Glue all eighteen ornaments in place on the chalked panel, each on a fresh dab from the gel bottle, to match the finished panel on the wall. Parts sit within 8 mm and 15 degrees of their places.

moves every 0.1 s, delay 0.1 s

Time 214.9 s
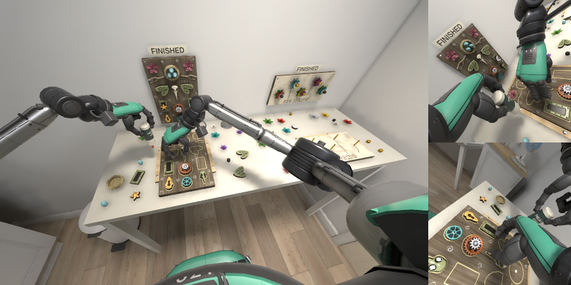C547 R467607332500600501403500477031t515523624i524570626m506570625r490540566l478539560e562573302 L439585346509598516455518413028t515475624i524432625m506432625r490457556l478458551e385559244 E488542

R493504452499499501500
R493509456
R494511465
R497510478
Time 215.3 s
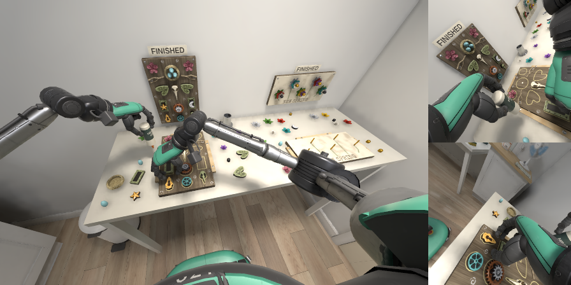C547 R464611313499600500403499476031t515523624i524570626m506570625r490540566l478539560e565578297 L439585346509598516455518413028t515475624i524432625m506432625r490457556l478458551e385559244 E488542

R499507489e503501498
R499503496
Lt502491498
R500500500
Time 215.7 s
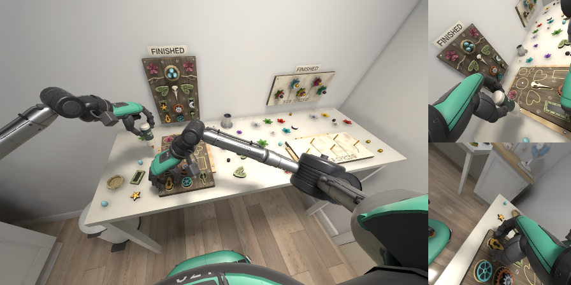C547 R463613310499600500403499476031t515523624i524570626m506570625r490540566l478539560e566579297 L439585346509598516455518413028t515475624i524432625m506432625r490457556l478458551e385559244 E488542

hold
hold
R500501500
R498502501500502500500
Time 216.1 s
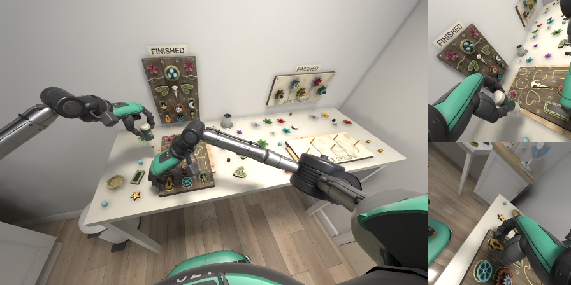C547 R463613310499600500403499476031t515523624i524570626m506570625r490540566l478539560e566579297 L439585346509598516455518413028t516475624i524432625m506432625r490457556l478458551e385559244 E488542

R497504501
R498505500
R500505500501501500500
R500505500
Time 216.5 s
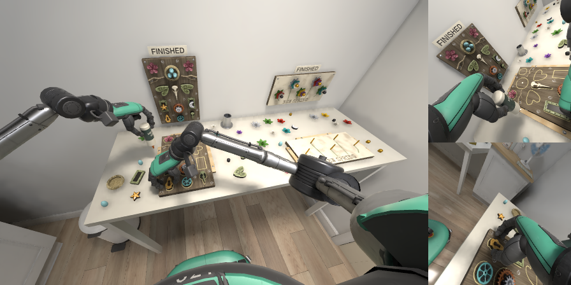C547 R462615310499600500402499478031t515523624i524570626m506570625r490540566l478539560e565580297 L439585346509598516455518413028t516475624i524432625m506432625r490457556l478458551e385559244 E488542

R500506500 Lt499491498
R500506500
R500505500
R500505499
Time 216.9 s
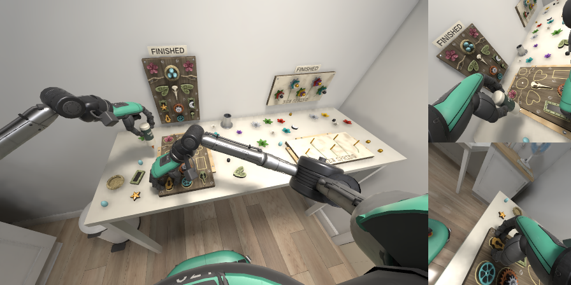C547 R462617311499600500402499479032t515523624i524570626m506570625r490540566l478539560e566580296 L439585346509598516455518413028t515475624i524432625m506432625r490457556l478458551e385559244 E488542

R500500500
R501499500
hold
hold
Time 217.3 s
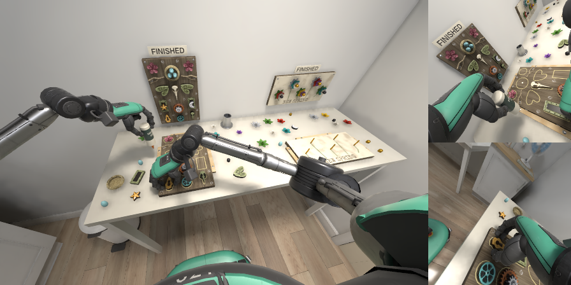C547 R462617310500600501402500479032t515523624i524570626m506570625r490540566l478539560e566580296 L439585346509598516455518413028t515475624i524432625m506432625r490457556l478458551e385559244 E488542

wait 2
Rt500504500i500494500m500496500
R500500500t500510500i500489500m500490500
Rt500512500i500488500m500488500
Rt500504500i500493499m500498500
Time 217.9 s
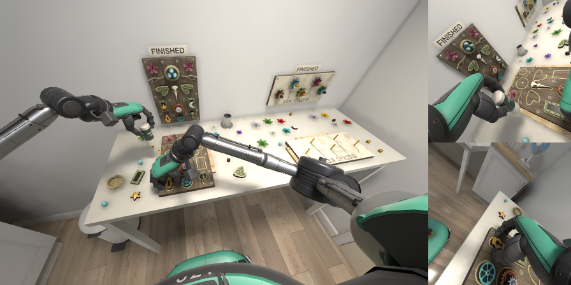C547 R462617310499600501402499479023t515527624i524565626m506566625r490540566l478539560e566580296 L439585346509598516455518413028t515475624i524432625m506432625r490457556l478458551e385559244 E488542

Rt500504498i499497498
Rt501505498m500500498r500501498l501500498
Ri499499499m500499499r500500497
Rr500500497l501500497
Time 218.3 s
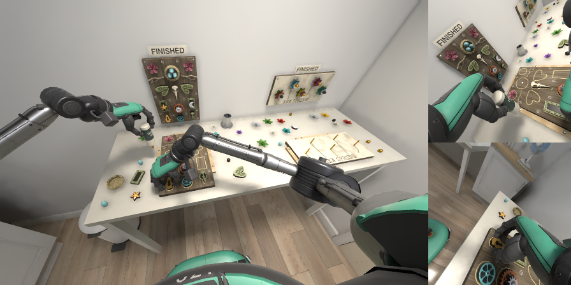C547 R462617310499600501402499479021t514527625i524562626m506565625r490540565l478539559e566580296 L439585346509598516455518413028t515475624i524432625m506432625r490457556l478458551e385559244 E488542

Rr500500497
hold
Ri500497499r499501498l500501499
hold
hold
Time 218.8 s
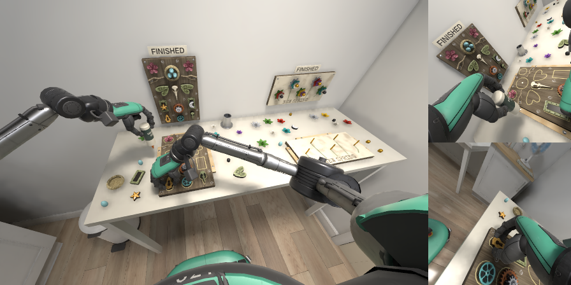C547 R462617311499600501402500479021t515528624i524563625m506565625r490541561l479540556e566580296 L439585346509598516455518413028t515475624i524432625m506432625r490457556l478458551e385559244 E488542

hold
R500499499
hold
R500498500
hold
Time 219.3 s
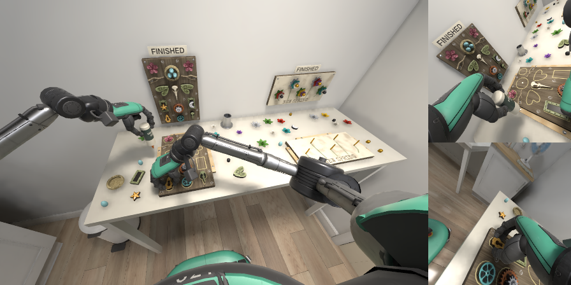C547 R462617310499600501402499479021t515528624i524563625m506565625r490541561l479540555e566580296 L439585346509598516455518413028t515475624i524432625m506432625r490457556l478458551e385559244 E488542

hold
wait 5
R500499500
R500498500
R500497500
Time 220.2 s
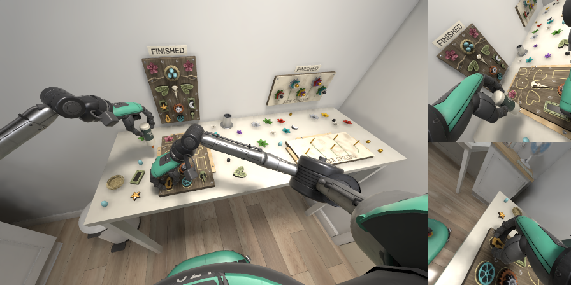C547 R462616311499600501402499479021t515528624i524563625m506565625r490541561l479540555e566580296 L439585346509598516455518413028t515475624i524432625m506432625r490457556l478458551e385559244 E488542

R500497499
R500497499
R501497500
hold
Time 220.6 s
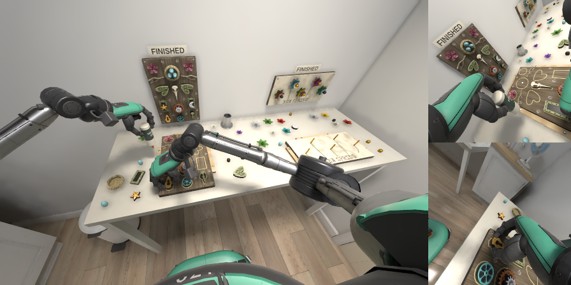C547 R462615310499600501402499479021t515528624i524563625m506565625r490541561l479540555e565580296 L439585346509598516455518413028t515475624i524432625m506432625r490457556l478458551e385559244 E488542

hold
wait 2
Rt502505499
hold
hold
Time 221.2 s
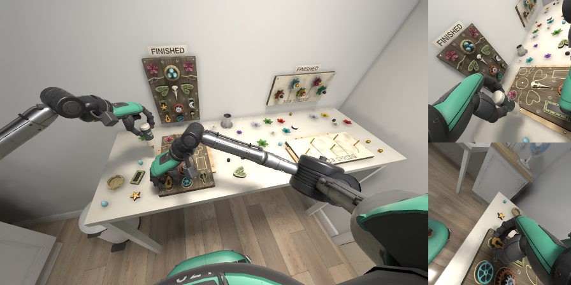C547 R463615311499600501402499479021t515528625i524563625m506565625r490541561l479540555e566580296 L439585346509598516455518413028t515475624i524432625m506432625r490457556l478458551e385559244 E488542

R499500500499504500500t501504499i499498500
R498501501499508500500r500500501
R499502502500510499500t500503500
R499502502500510499500l500500501
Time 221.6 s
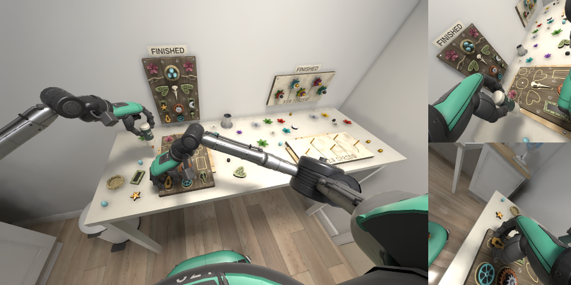C547 R462615311499600500401499487021t516528624i524563626m506565625r490541561l479540555e566580296 L439585346509598516455518413028t515475624i524432625m506432625r490457556l478458551e385559244 E488542

R499502501500506500500t500502499r500500501
R500502500m500499500r500500502
R500503499l501499501
R500503499
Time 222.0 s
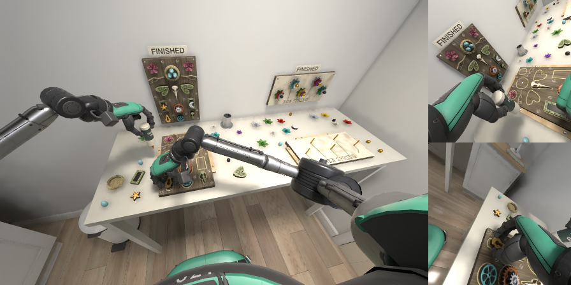C547 R462616311500600500400500494022t515527624i524563626m506565625r490541563l478540556e566581295 L439585346509598516455518413028t515475624i524432625m506432625r490457556l478458551e385559244 E488542

R500502500
hold
Ri500499500
Rt500502500l500500501
Rr500500501
hold
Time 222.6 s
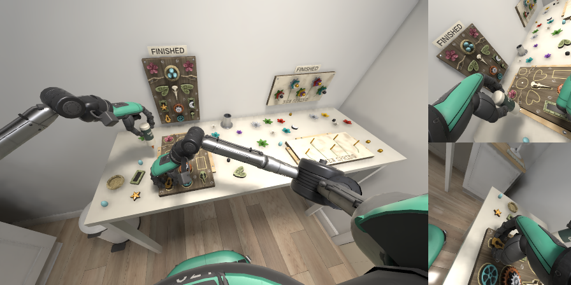C547 R462617311500600500400500494022t515526624i524563626m506564625r490541564l479539558e566581295 L439585346509598516455518413028t515475624i524432625m506432625r490457556l478458551e385559244 E488542

hold
hold
hold
R500500500
hold
hold
hold
R500499499
hold
hold
hold
hold
R500499500
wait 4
Rt500501500m500500499
Rt500501500i500499500m500499500
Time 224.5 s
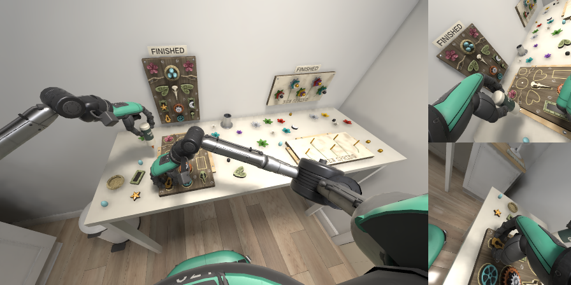C547 R462617311500600500400500494022t515526624i524563626m506564625r490541564l479539558e566581295 L439585346509598516455518413028t515475624i524432625m506432625r490457556l478458551e385559244 E488542

Rt500499500i500501500m500501500
Rt500498500i500502500m500502500
Rt500497500i500503500m500503500
Ri500505500m500503500
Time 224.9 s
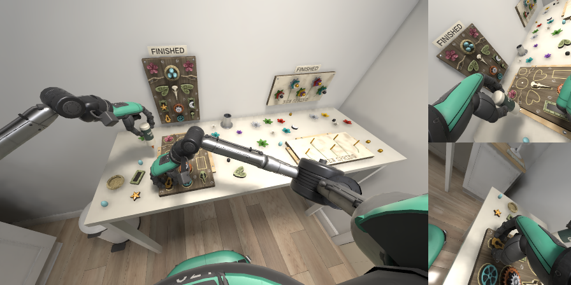C547 R462617311500600500400500494024t515525625i524564626m506565625r490541564l479539558e566581295 L439585346509598516455518413028t515475624i524432625m506432625r490457556l478458551e385559244 E488542

Rt500501500i500505500r500500501l500500501
Ri500503499
Rr500500501
hold
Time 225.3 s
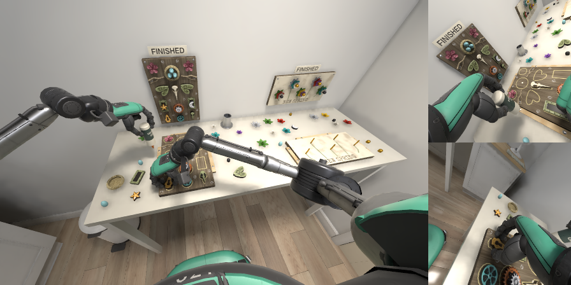C547 R462617311500600500400500494029t515525625i524569626m506568625r490541565l478539559e566581295 L439585346509598516455518413028t515475624i524432625m506432625r490457556l478458551e385559244 E488542

Ri500499500
Rr500500501
hold
R500496500 L498497499
R500491500 L494493498
R492487500500503500500t500495500i500505500m500505500 L485486497
R478486501500507500500t500489500i500511500m500511500 L474479494
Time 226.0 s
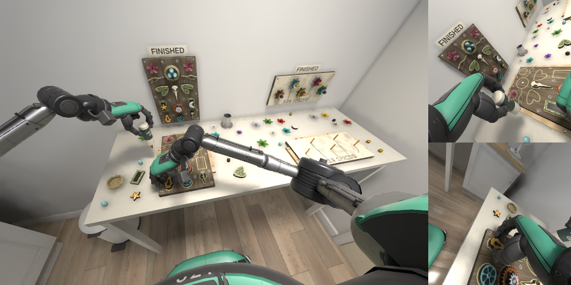C547 R462615311500600500400500494028t515525625i524568625m506568625r490541566l478539559e566581295 L438584345508598516455518413028t515475624i524432625m506432625r490457556l478458551e384558244 E488542

R464489502500510500500t500485500i500515500m500515500 L463478492
R455495502500513500500t500487500i500513500m500513500 L456482491
R451498503500514500500 L451488490
R451499503500514500500 L450494489
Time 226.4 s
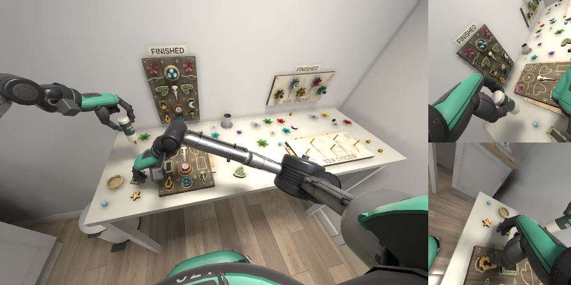C547 R448611312500600499400500508057t515511625i524583625m506583625r490541566l478539559e553580297 L423575342509598516455519413028t515475624i524432625m506432625r490457556l478458551e380554237 E488542

R451500503501515500500e454491497 L452497490
R451502502501515500500e456481500 L455498491t501491498
R454505502501514500500e459474502 L464499492
R458508503501514501500e461474499 L475499495
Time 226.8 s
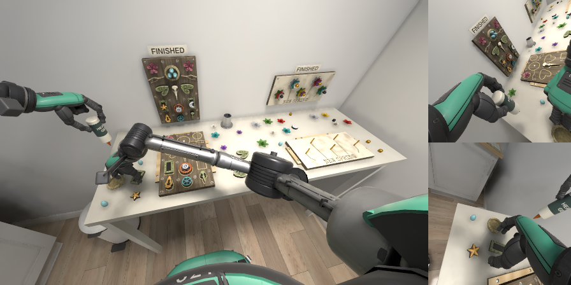C547 R426611313501600499404501529064t515507625i524586625m506586625r490541566l478539559e533575296 L402574337509598516455519413028t515475624i524432625m506432625r490457556l478458551e377550229 E488542

R467510502501512501500e468480495 L487500497
R479509502501508501500e478487495
R490506501e489494497
R497502501 L501499500
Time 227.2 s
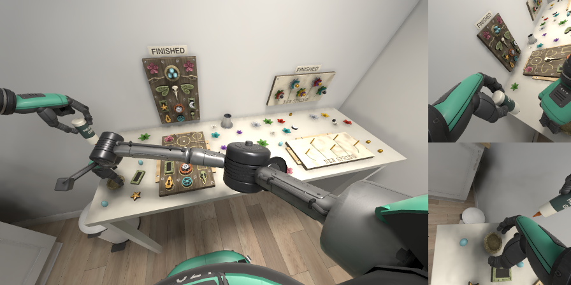C547 R412615314500600500411500545064t515507625i524586625m506586625r490541566l478539559e519566295 L395574336509598516455518413028t516475624i524432625m506432625r490457556l478458551e377549226 E488542

R500500501500501500500
hold
hold
hold
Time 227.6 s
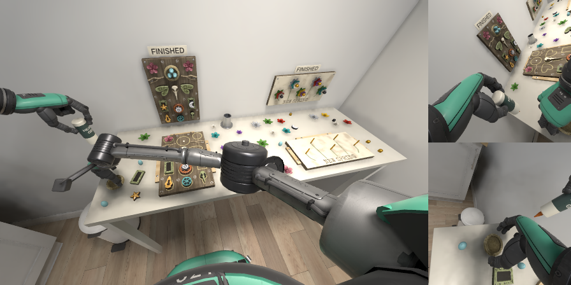C547 R411616314500600499411500546064t515507625i524586625m506586625r490541566l478539559e517566294 L395574336509598516455518413028t516475624i524432625m506432625r490457556l478458551e376549226 E488542

R499501500
R498504500e498496501
R498509500e498494502
R500513500e499495502
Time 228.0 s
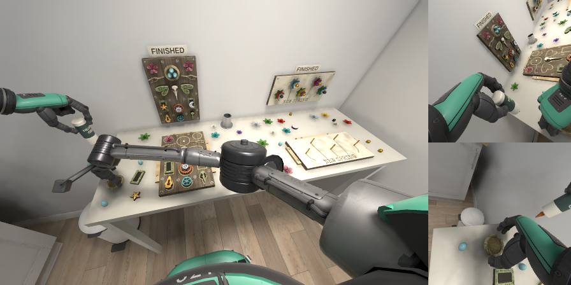C547 R410617314500600500411500546064t515507625i524586625m506586625r490541566l478539559e517565294 L395573336509598516455518413028t516475624i524432625m506432625r490457556l478458551e376549227 E488542

R500511499e500496501
R501507500e500496501
hold
R500501500
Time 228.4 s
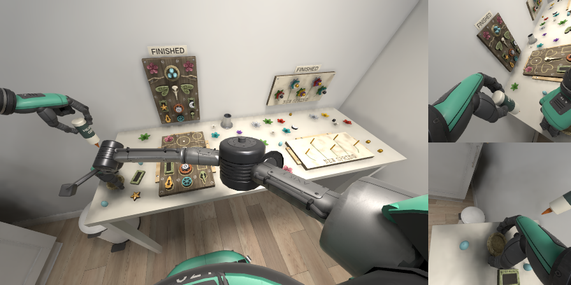C547 R410621314500600500411500546064t515507625i524586625m506587625r490541566l478539559e516563295 L395574336509598516455518413028t516475624i524432625m506432625r490457556l478458551e376549227 E488542

hold
Rt500505500i500494500m500495500
Rt500510500i500489500m500489500
Rt500511500i500488500m500488500
Rt500509500i500495500m500495500
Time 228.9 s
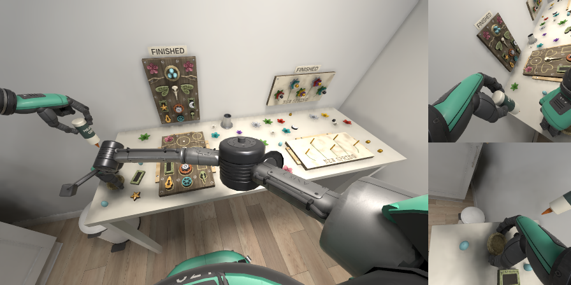C547 R410621314500600500411500546054t515512625i524580625m506582625r490541566l478539559e516563295 L395574336509598516455518413028t516475624i524432625m506432625r490457556l478458551e376549227 E488542

Rt500501500i499500500m500499500
Rt501503499i499499499r500500498l501500499
Rr500500497l501500497
Rt500505500i500498500m500498500r500500497
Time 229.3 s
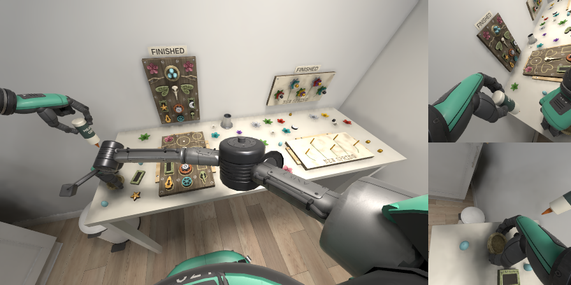C547 R410621314500600500411500546051t515513625i524578625m506580625r490541566l478539559e516563295 L395574336509598516455518413028t516475624i524432625m506432625r490457556l478458551e376549227 E488542

Rt500505500r500500497
Rl500501498
hold
hold
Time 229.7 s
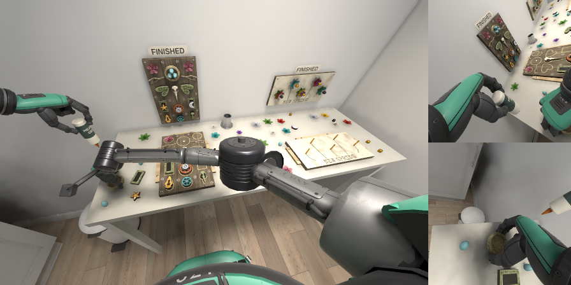C547 R410621314500600500411500546050t515513625i524578626m506580625r490540562l479540555e516563295 L395574336509598516455518413028t516475624i524432625m506432625r490457556l478458551e376549227 E488542

R501493500
R502485501
R508475507500501500500
R516471515500503500500e516483518
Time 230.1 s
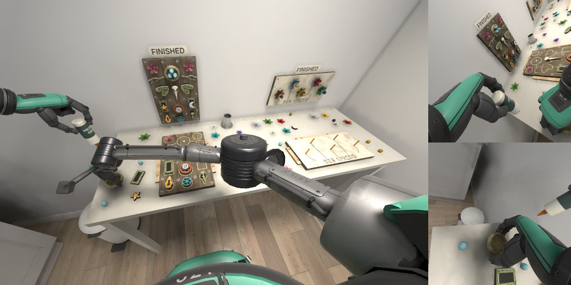C547 R411617315500600500411500546050t515513625i524578626m506580626r490540561l479540555e517562296 L395574336509598516455518413028t516475624i524432625m506432625r490457556l478458551e377549227 E488542

R527479525500505500500e525481522
R535489532500506500500e531489519
R538495536499507500500e533496515
R539498536499507500500
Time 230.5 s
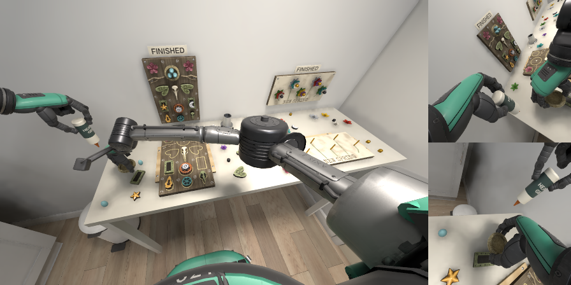C547 R423609326499600500415499553050t515513625i524578626m506580626r490540561l479540555e528556304 L395573336509598516455518413028t516475624i524432625m506432625r490457556l478458551e376549226 E488542

R539500535500507499500
R538500535500506499500
R538499536500506500500
R538499536500507500500
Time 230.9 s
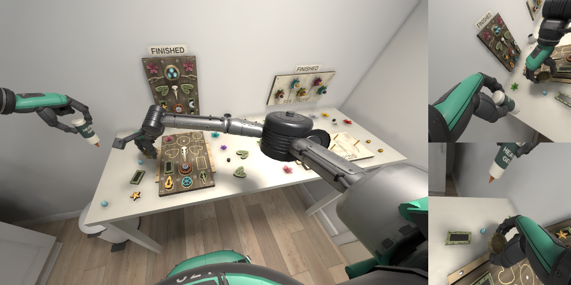C547 R440609342500600500421500561050t515513625i524578626m506580626r490540561l479540555e541556308 L395573336509598516455518413028t516475624i524432625m506432625r490457556l478458551e376549226 E488542

R538500536500507500500
R537501535500507500500
R536503534500507499500
R533505531500506499500
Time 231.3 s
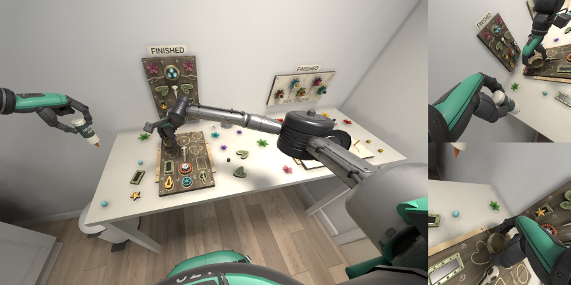C547 R457609358499600500428500570050t515513625i524578626m506580626r490540561l479540555e553556310 L395573336509598516455518413028t516475624i524432625m506432625r490457556l478458551e376549226 E488542

R524506522500504500500
R514506512500503500500t499504500m500497499r500501499
R506504505
R501501501
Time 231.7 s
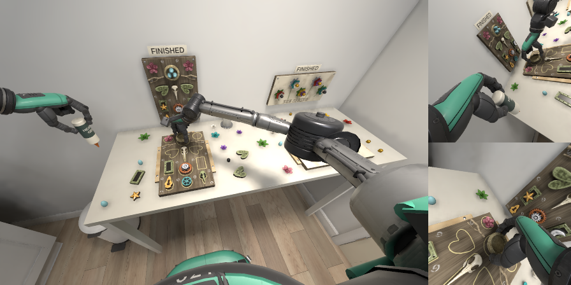C547 R466612367500600499433500574050t514513625i524577626m506579625r490541561l479540555e558557309 L395573336509598516455518413028t516475624i524432625m506432625r490457556l478458551e376549226 E488542

hold
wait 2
R500501501
R499504502
R499508501
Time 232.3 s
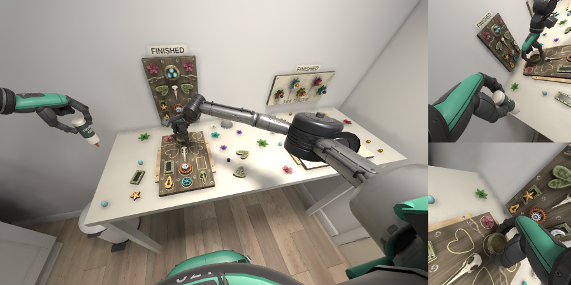C547 R466612367500600500433500574050t514513625i524577626m506579625r490541561l479540555e558557309 L395573336509598516455518413028t516475624i524432625m506432625r490457556l478458551e376549226 E488542

R500510500
R500508499
R500505499t500504500m500498500
R501503500t500501500i500499500m500499500
